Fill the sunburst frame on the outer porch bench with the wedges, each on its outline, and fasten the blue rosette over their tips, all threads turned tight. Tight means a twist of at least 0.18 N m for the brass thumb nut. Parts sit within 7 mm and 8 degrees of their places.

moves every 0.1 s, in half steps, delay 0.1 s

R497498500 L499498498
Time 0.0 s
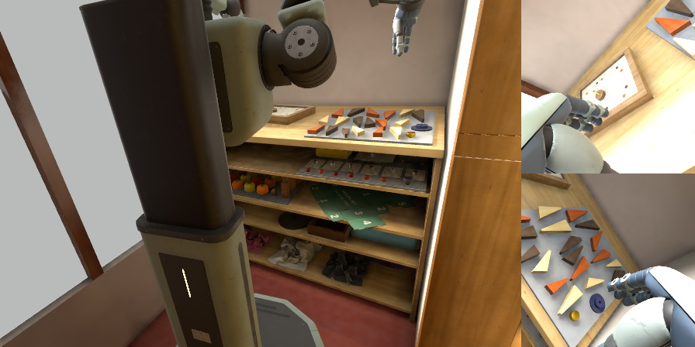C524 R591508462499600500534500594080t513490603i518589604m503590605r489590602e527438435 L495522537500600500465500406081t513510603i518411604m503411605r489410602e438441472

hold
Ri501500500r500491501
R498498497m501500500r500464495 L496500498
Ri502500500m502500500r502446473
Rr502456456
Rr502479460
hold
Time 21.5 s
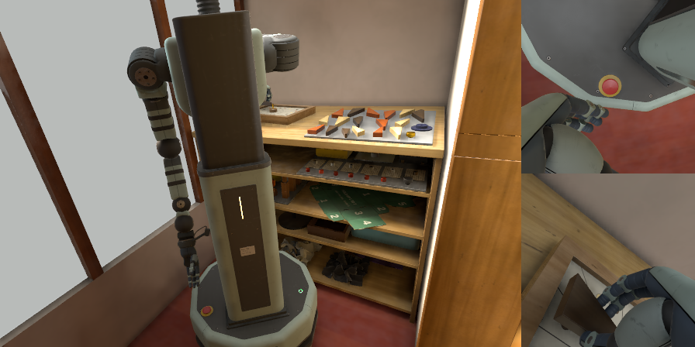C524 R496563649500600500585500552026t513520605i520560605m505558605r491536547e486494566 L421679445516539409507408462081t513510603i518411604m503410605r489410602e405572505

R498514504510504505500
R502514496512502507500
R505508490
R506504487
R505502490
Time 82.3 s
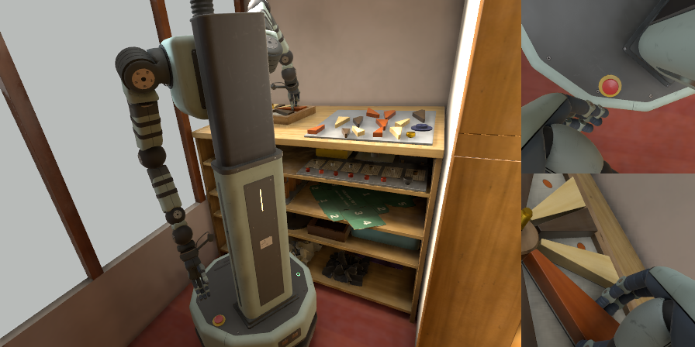C524 R533570622502600500530500595034t513512604i519557605m505560605r491536547e501461580 L434679433549539422521408467081t513510603i518411604m503410605r489410602e397573482

Rt500499500i500501500m500501500
hold
Rt500499500i500501500m500501500
Ri500501500m500501500
Rt500497500i500503500m500503500
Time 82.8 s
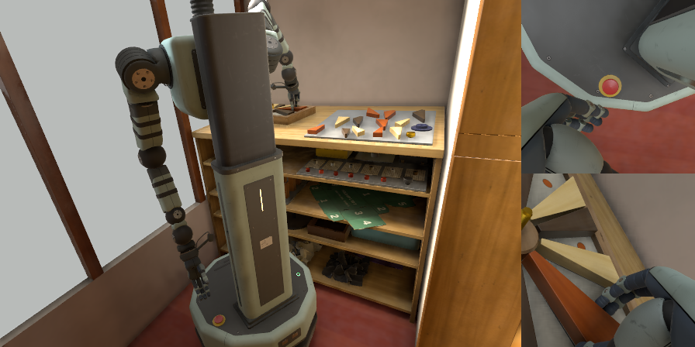C524 R533570622502600500530500595037t512510604i520559605m505561605r491536547e501461580 L434679433549539422521408467081t513510603i518411604m503410605r489410602e397573482

Rt500494500i500509500m500508500r500499502
Rt500493500i500513500m500511500r500499504
Rt500496500r500498505
Rt500499500r500499505
Rt500502500r500499504
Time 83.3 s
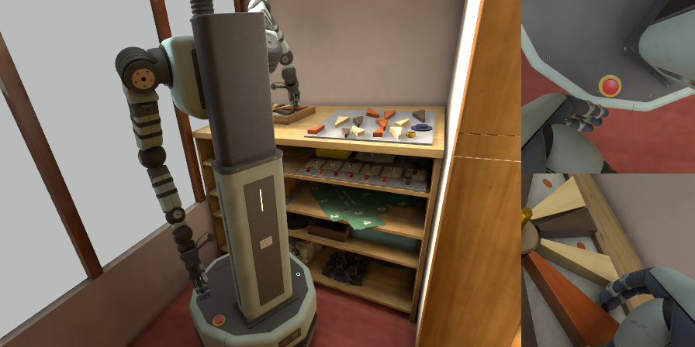C524 R534570622502600500530500595054t512504604i520570605m505571605r491534551e501461580 L434679433549539422521408467081t513510603i518411604m503410605r489410602e397573482

R500494498i500501500r500500503
R501472496
R507448493500502500500
R529434481500512500500
R558432463500522500500
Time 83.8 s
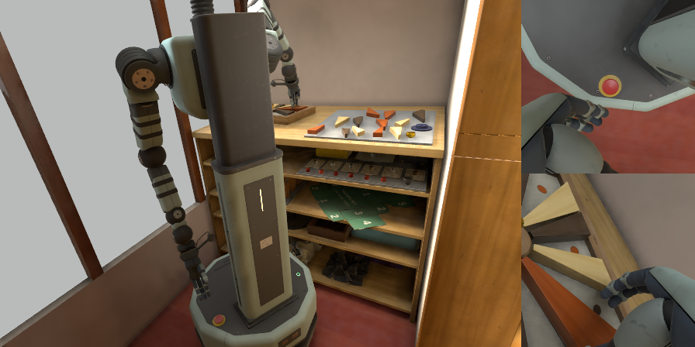C524 R534565622502600500531500595054t512505604i520573605m505573605r491534555e501457577 L434679433549539422521408467081t513510603i518411604m503410605r489410602e397573482

R586450448500532500500
R603472441500536500500
R613490437500540500500
R612496435500540500500
R612496433500540500500
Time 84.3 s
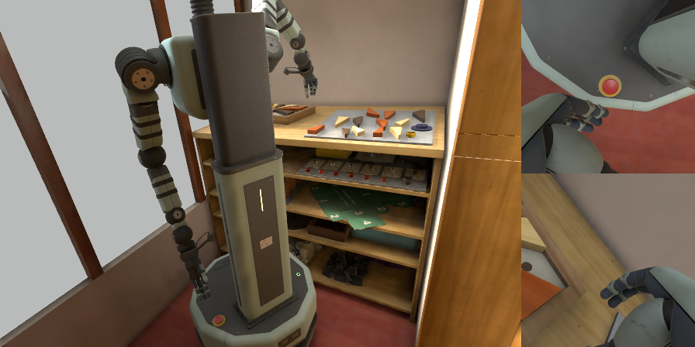C524 R557555610501600499556500583054t512505604i520573605m505573605r491534555e509450570 L434679433549539422521408467081t513510603i518411604m503410605r489410602e397573482

R612496433500540500500
R610498434502540500500
R610498434502540498500
R612496433500540498500
R612496435500540500500
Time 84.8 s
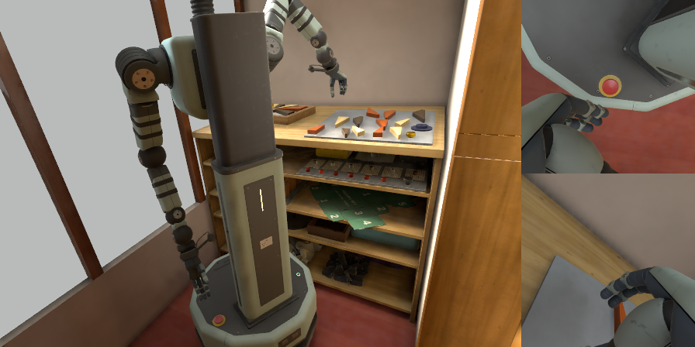C524 R586555593500600499582500557054t512505604i520573605m505573605r491534555e525453568 L434679433549539422521408467081t513510603i518411604m503410605r489410602e397573482

R610498435502540500500
R610498434502540498500e555536498
R610496434500540498500e550548509
R610496435500540500500e555552502
R610496435502540500500e561554491
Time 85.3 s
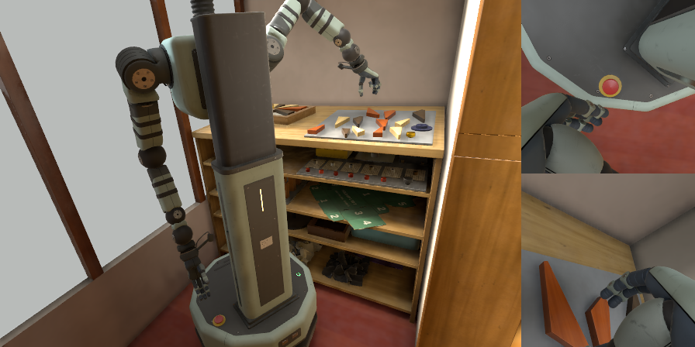C524 R616555576500600499597500523054t512505604i520573605m505573605r491534555e539461568 L434679433549539422521408467081t513510603i518411604m503410605r489410602e397572482

R612498435502540498500e564562484
R612498435502540498500e566572482
R609502438502540498500e568582473
R594514447502534498500e565590468
R579526455502528498500e563596456
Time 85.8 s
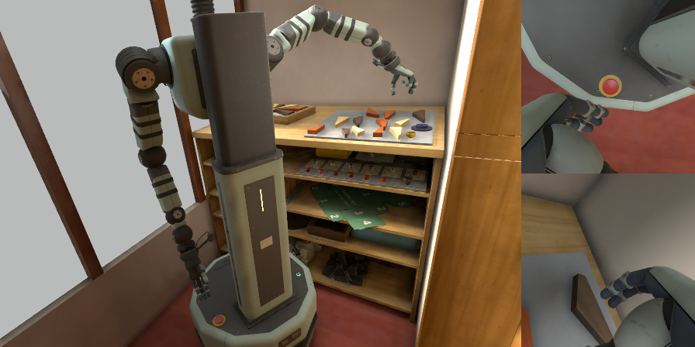C524 R646555560500600500599500486054t512505604i520573605m505573605r491534555e557478563 L434679433549539422521408467081t513510603i518411604m503410605r489410602e397572482

R552538470500520500500e546586461
R524550488e528566475
R507534495e512538490
R502512498502500498500
hold
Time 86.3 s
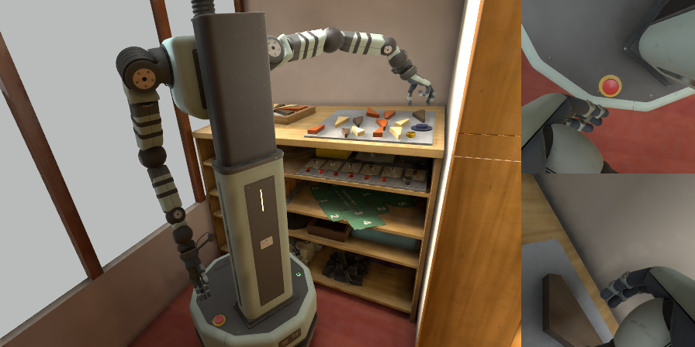C524 R658565553499600500596501471054t512505604i520573605m505573605r491534555e567497555 L435679433549539422521408467081t513510603i518411604m503410605r489410602e397573482

hold
R501526494500504500500t500501500i500499500m500499500
R502552489500506500500t500505500i500496500m500496500
R500558488500506500500i500495500m500495500
R499542494t500505500i500495500m500495500
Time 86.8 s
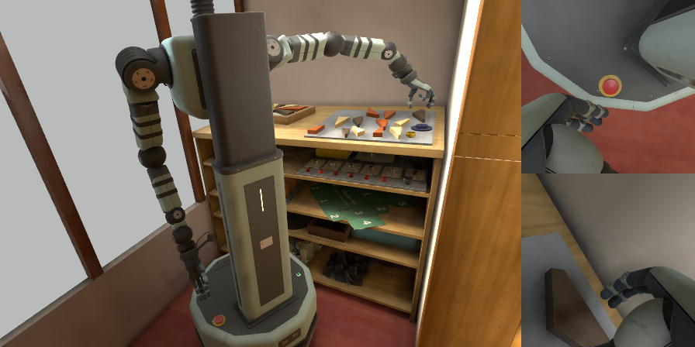C524 R659571552500600500595500469052t512507604i520572605m505572605r491534555e568502554 L434679433549539422521408467081t513510603i518411604m503410605r489410602e397573482

R498522498t500505500i500495500m500495500
Ri500495500m500495500
Rt500504500i500495500m500495500
Rt500504500i500495500m500495500
Rt500499500i500500499m500495500
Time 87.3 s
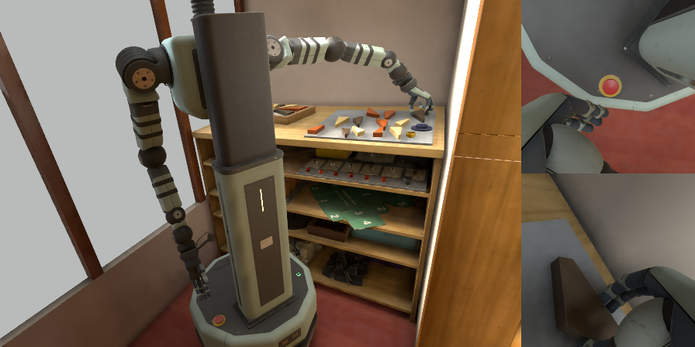C524 R659577551500600500595500468039t512513604i520564605m505564605r491534555e569505552 L434679433549539422521408467081t513510603i518411604m503410605r489410602e397572482

Ri500501500m500495500
Rt500503500i500498500m500499500
R498494498t501509499i500495500m500499499r500500499
R496470499t501514498i499493499m500497498r500500497
R494442501t501513498m500495498
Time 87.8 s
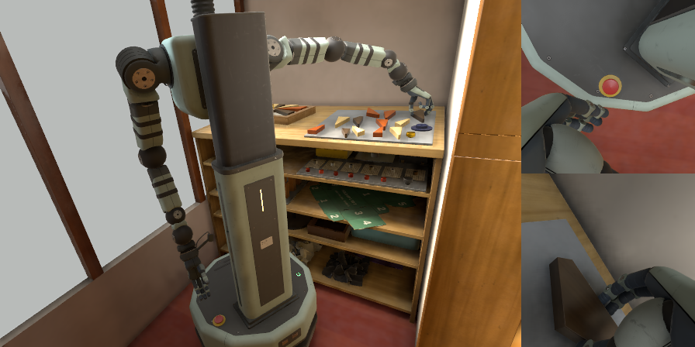C524 R659577551500600500595500468037t512513605i520563605m505561606r491534555e569505552 L435679433549539422521408467081t513510603i518411604m503410605r489410602e397572482

R480416512500504498500t501513498i499493499m500494498e478440534
R461404521500512498500r500500498
R432420543500520500500r500500498
R409448559500526500500r500500498
R395476570500530500500
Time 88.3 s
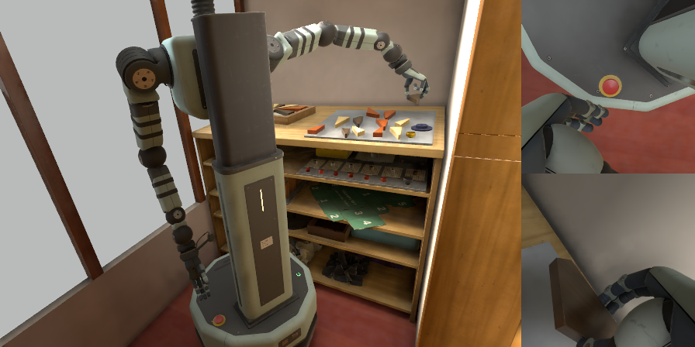C524 R652558556501600500592500460035t513514604i520563605m506561605r491534551e560488563 L434679433549539422521408467081t513510603i518411604m503410605r489410602e397573482

R389492573500532502500r500501498
R389498571500532502500
R389500571500532500500
R389500571500534500500r500501498
R389500571502534500500
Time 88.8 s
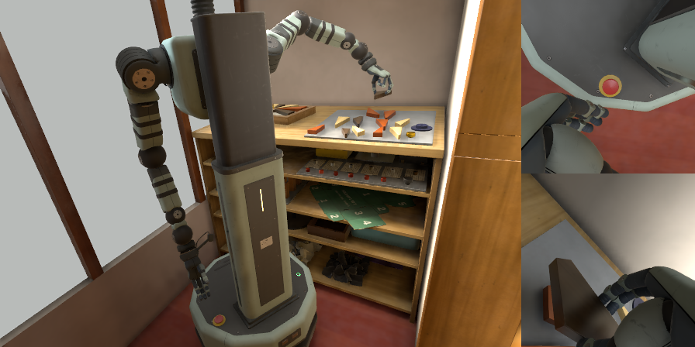C524 R623555575500600500577500437035t513514604i520563605m506561605r491535549e537477579 L434679433549539422521408467081t513510603i518411604m503410605r489410602e397573482

R389498571502532500500
R389500571500532502500
R389500573500532502500
R391500572502532502500
R391500570502534500500
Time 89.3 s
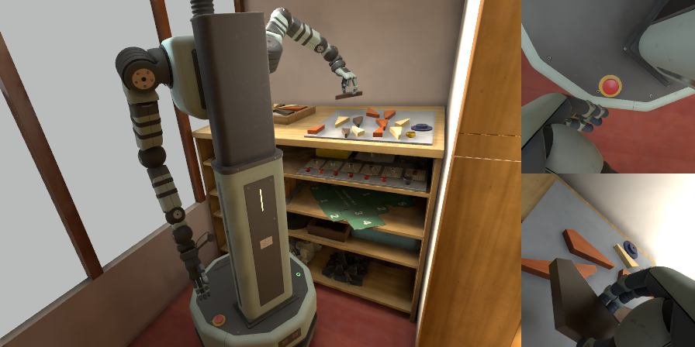C524 R593555594500600500555500417035t513514604i520563605m506561605r491535547e522473583 L434679433549539422521408467081t513510603i518411604m503410605r489410602e397573482

R391500570500534500500
R389500571500532502500
R389500571502532502500
R389500571502532500500
R391500570500532500500
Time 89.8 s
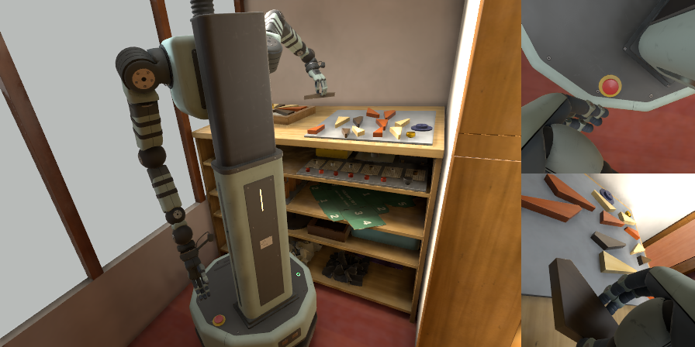C524 R564555614500600500528500404035t513514604i520563605m506561605r491535547e515474586 L434679433549539422521408467081t513510603i518411604m503410605r489410602e397573482

R398510565500530502500
R411522557502528502500
R440536537502520502500
R469544518500510500500
R489532504
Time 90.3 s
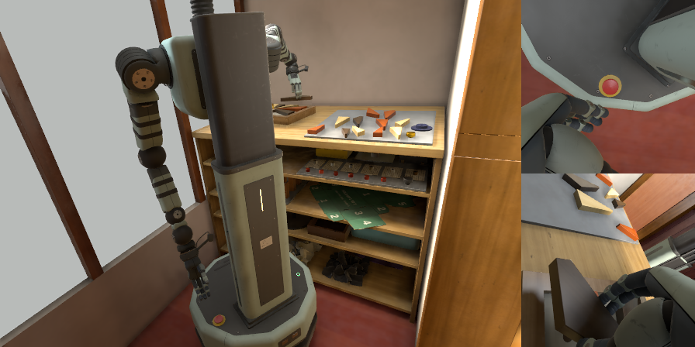C524 R539559630500600500503500400035t513514604i520563605m506561605r491535547e513487590 L434679433549539422521408467081t513510603i518411604m503410605r489410602e397573482

hold
R499498496502500502500
hold
hold
R499504496501502496500
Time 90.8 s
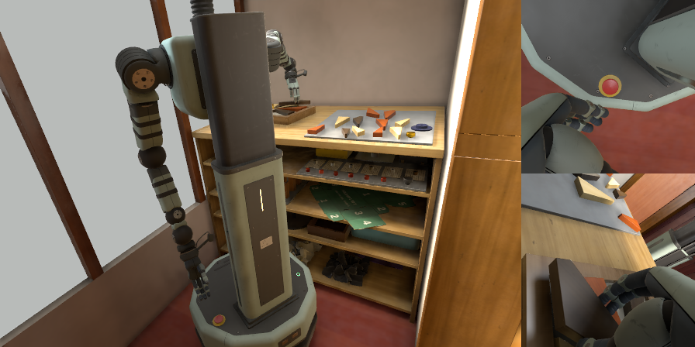C524 R538564631500600500501500400035t513514604i520563605m506561605r491535547e513491591 L434679433549539422521408467081t513510603i518411604m503410605r489410602e397573482

R497510494500504490500
R495514493500504490500
R493514495500502490500
R491508497t500512498i500493499m499495499r500501500
R489502498
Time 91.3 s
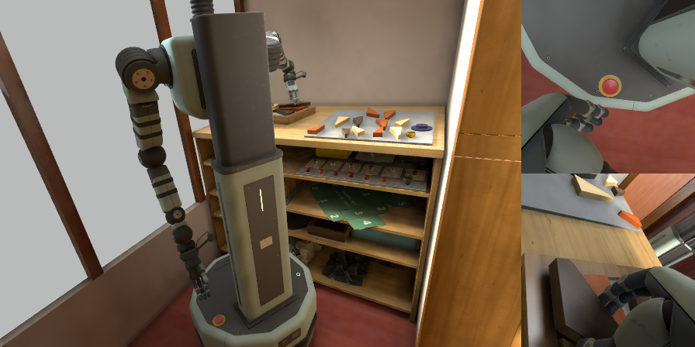C524 R537567630507600500499500400035t513514604i520563605m506561605r491535547e511492591 L434679433549539422521408467081t513510603i518411604m503410605r489410602e397573482

R489500496
R489498496
R493498497501500504500
R498500498499500508500
R500500498499500508500
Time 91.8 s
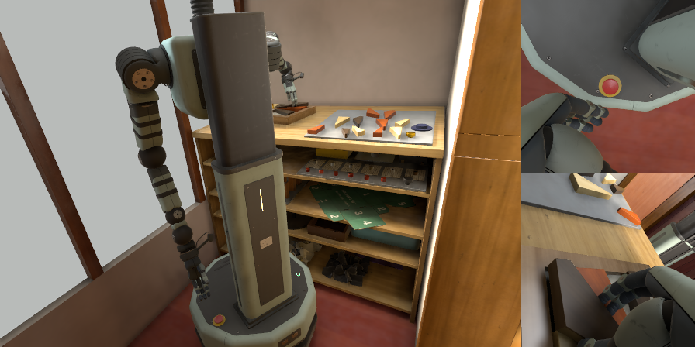C524 R535568630507600500499500400035t512514604i520562605m505561605r491536547e510492591 L434679433549539422521408467081t513510603i518411604m503410605r489410602e397573482

R499498496
hold
hold
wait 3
R497498496
hold
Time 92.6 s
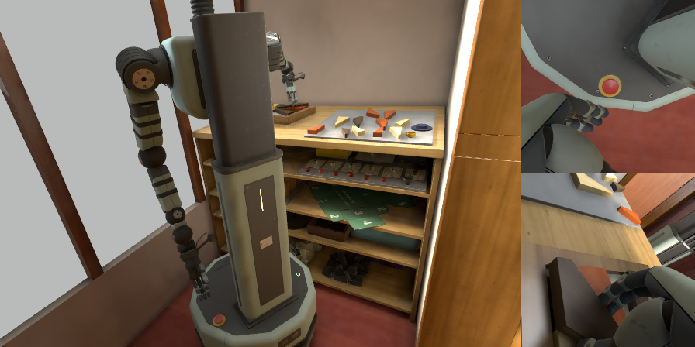C524 R535568630503600500499500400035t512514604i520562605m505561605r491536547e511493591 L434679433549539422521408467081t513510603i518411604m503410605r489410602e397573482

hold
Rt501506499i499497499m500498499
Rt499500500i499500500m499500500
Rt500499500i500501500m500501500
Rm500501500
Rt500499500i500501500m500501500
Ri500502500m500502500
Rt500495500i500505500m500506500
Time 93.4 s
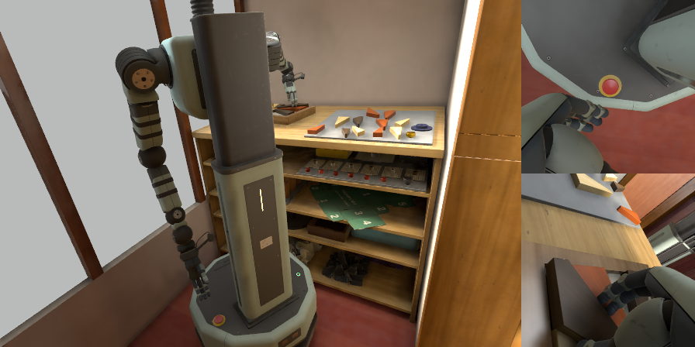C524 R535568630503600500499500400038t512512604i520564605m505562605r491536547e511493591 L434679433549539422521408467081t513510603i518411604m503410605r489410602e397573482

Rt500495500i500507500m500510500r500499504
Rt500496500m500508500r500498505
Rr500498506
Rr500499505
Rt501500500
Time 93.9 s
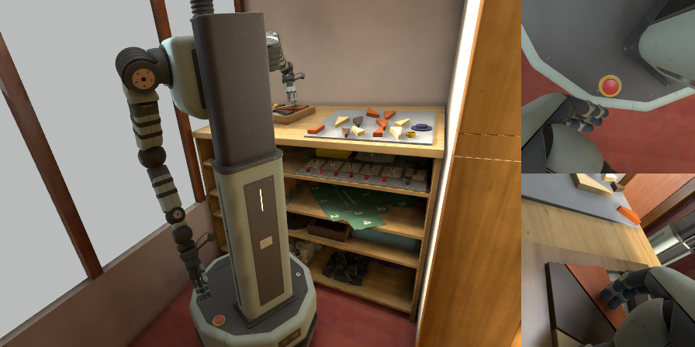C524 R535568630503600500499500400051t512507604i520571605m505571605r491534552e511493591 L434679433549539422521408467081t513510603i518411604m503410605r489410602e397573482

R501484496m501500500
R503460495
R519442482500492500500
R548440463500482500500
R578452445500476500500
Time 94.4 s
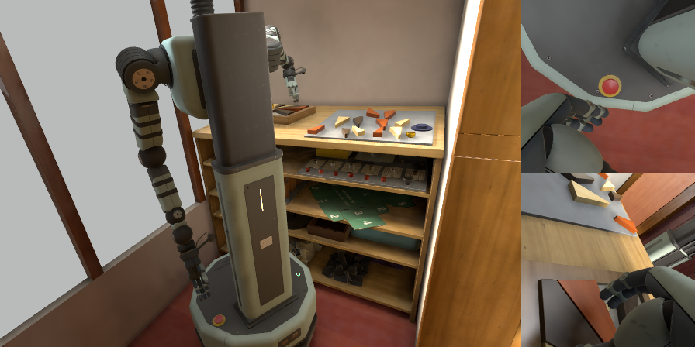C524 R538560628503600500503500400051t513507604i520571605m506571605r491534555e510487590 L434679433549539422521408467081t513510603i518411604m503410605r489410602e397573482

R598470434500470500500
R607486426498466500500
R607494426498464500500
R605496426500466500500
R607496426500466500500
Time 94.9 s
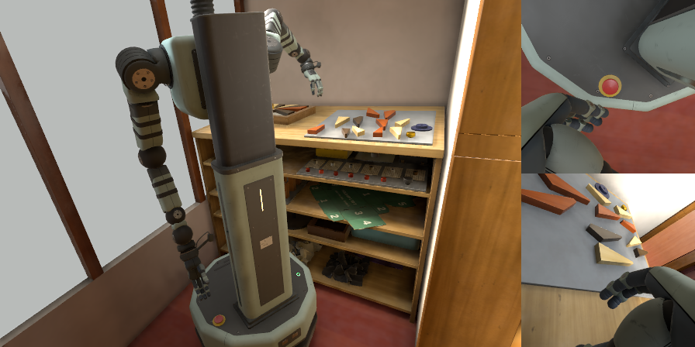C524 R564555611502600501531500405051t513507604i520571605m506571605r491534555e513472585 L435679433549539422521408467081t513510603i518411604m503410605r489410602e397573482

R607496426498466500500e517490491
R607496426498466500500
R607496426498464500500
R607496426500464500500
R607496426500466500500
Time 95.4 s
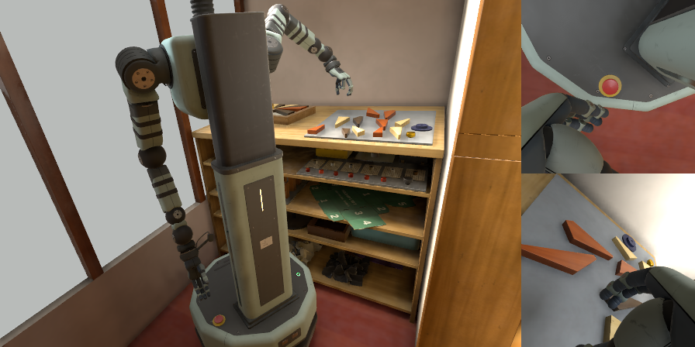C524 R593555592501600500560500420051t513507604i520571605m506571605r491534555e520469582 L434679433549539422521408467081t513510603i518411604m503410605r489410602e397572482

R607496426498466500500
R607496426498466500500
R607498428500466500500
R599510431500468500500e567532478
R588528437498470498500e567542478
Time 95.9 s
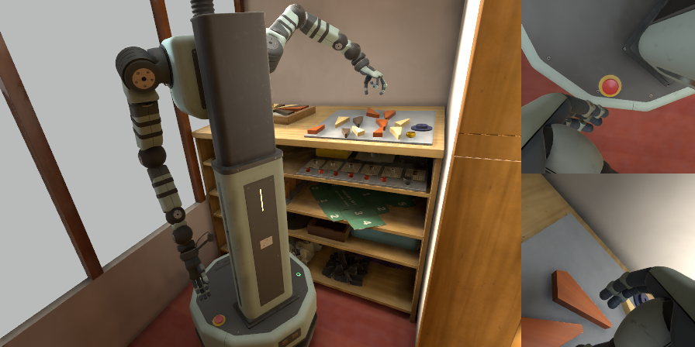C524 R621555574500600500581501442051t513507604i520571605m506571605r491534555e536472577 L435679433549539422521408467081t513510603i518411604m503410605r489410602e397572482

R565540454500478498500e557542480
R534548474500488500500
R512540488
hold
R498502498502500498500
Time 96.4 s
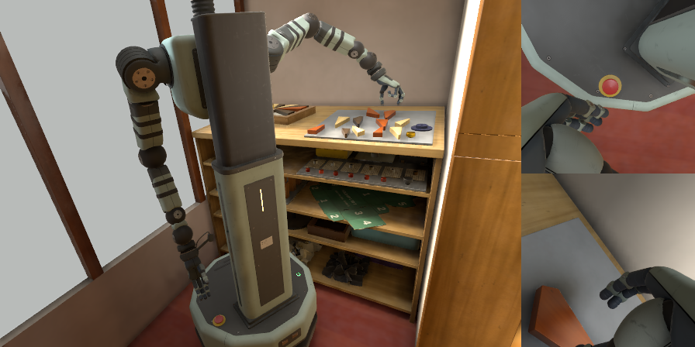C524 R633566566499600499588500453051t513507604i520571605m506571605r491534555e548481573 L435679433549539422521408467081t513510603i518411604m503410605r489410602e397572482

hold
hold
hold
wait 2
R500498500
hold
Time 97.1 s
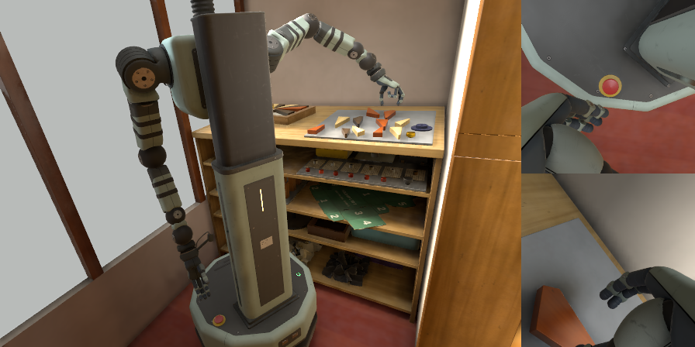C524 R633566566500600500588500453051t513507604i520571605m506571605r491534555e548481573 L434679433549539422521408467081t513510603i518411604m503410605r489410602e397572482

hold
hold
R492526499500502500500t500504500i500497500m500497500
R488550500500504500500t500505500i500495500m500495500
R492554499500504500500t500505500
R498542500t500505500i500495500m500495500
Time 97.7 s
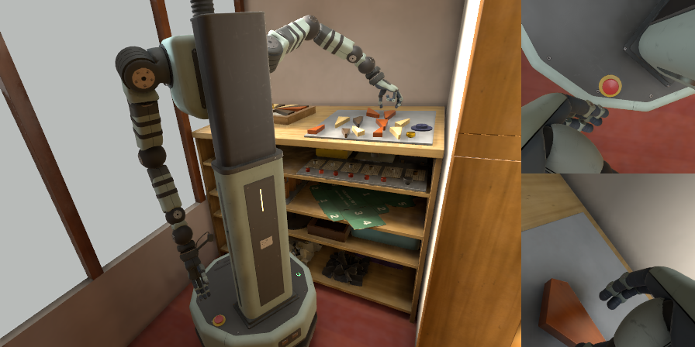C524 R632571566500600500588500452046t513510604i520569605m506569605r491534555e549484573 L434679433549539422521408467081t513510603i518411604m503410605r489410602e397572482

R500522498t500504500i500495500m500495500
Rt500504500i500499500m500495500
Rt500504500i500501500m500495500
Rt500504500m500495500
Rt500501500m500498500
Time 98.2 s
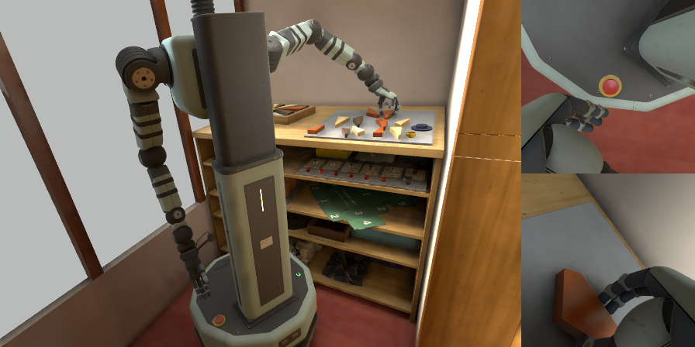C524 R632577566500600500587500451035t513515605i520565605m506562605r491534555e551487573 L434679433549539422521408467081t513510603i518411604m503410605r489410602e397572482

Rt500503499i500497499
Rt500508499i499494500m499497499r500500498
R500494498t500510498i499494499m499496498
R498470498t500510498i499494499m500495498r500500498
R496444501t501511498m500494498r500500498
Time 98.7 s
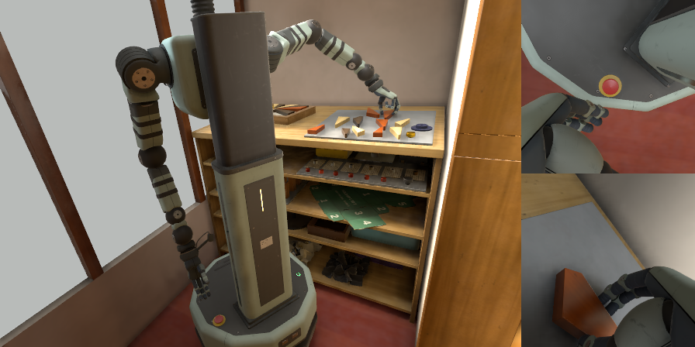C524 R632576566500600500587500451032t513517604i520563605m505561605r491534554e551487573 L434679433549539422521408467081t513510603i518411604m503410605r489410602e397572482

R480418512500498500500r500500498
R461408523500494500500r500500498
R433422545500490500500r500500498
R410448563500486500500t500512498r500500498
R395474574500484500500r500501498
